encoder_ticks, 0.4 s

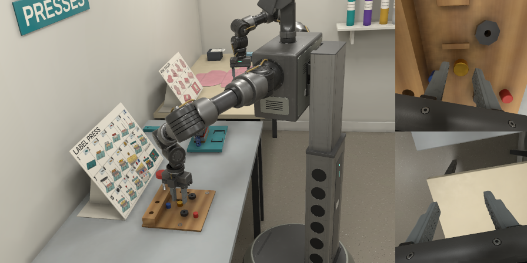R joints 121 55 -127 113 -73 11 34, 460 -412 1001, 0 0 -100, 94 34 0, 67. L joints 91 79 -125 117 -59 -15 35, 321 501 819, 0 1 -100, -100 -1 0, 37. Torso joints 757. Base. Camera -508 1626 1759, 48 -76 -43, -86 -49 -9
3422,2677,599,3339,1217,2171,2438,67,3086,2948,623,3382,1377,1877,2442,37,757,0,0,2048

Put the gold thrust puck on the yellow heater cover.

3421,2677,599,3339,1218,2171,2438,67,3060,2936,618,3364,1410,1869,2430,37,757,0,0,2048
